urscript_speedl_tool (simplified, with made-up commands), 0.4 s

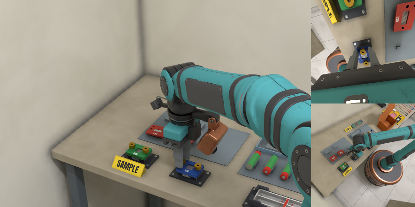R 37 761 989, 0 100 0, 50 1 86, 30. Camera 806, -2 51 86, 100 4 0

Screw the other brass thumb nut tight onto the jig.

speedl(in_tool([-0.013, -0.011, -0.094, -0.14, 0.08, -0.20]), a=5)
rq_move(186)
